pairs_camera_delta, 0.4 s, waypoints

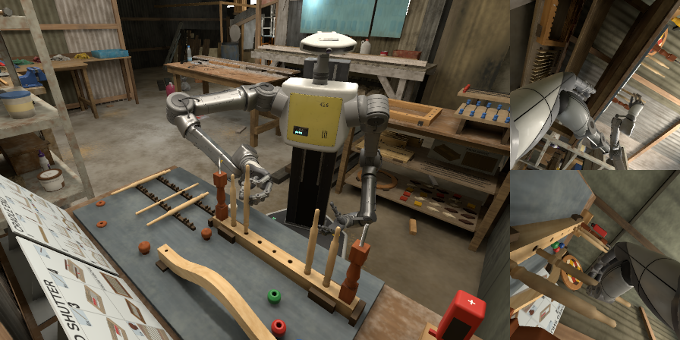R -20 80 789, -41 44 -80, 91 21 -35, 13, tips 16 35 134, 26 64 136, 7 65 136, -11 46 61. L 320 201 1205, -62 -63 -47, 51 -77 37, 104, tips 9 10 133, 25 -112 135, 6 -113 135, -11 -113 131. Base. Camera 1395, 2 -87 -49

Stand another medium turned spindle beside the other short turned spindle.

R: position x=-1 y=+8 z=+3 rotation rx=-0.2 ry=+0.5 rz=-1.0 grip=-12 thumb thumb_x=-2 thumb_y=+16 thumb_z=-5 index index_x=-2 index_y=-9 index_z=-3 middle middle_x=-1 middle_y=-6 middle_z=-4 ring ring_x=+0 ring_y=-1 ring_z=+0 | L: position x=+0 y=+0 z=+0 | base forward=+0 left=+0 turn_left=+0.0
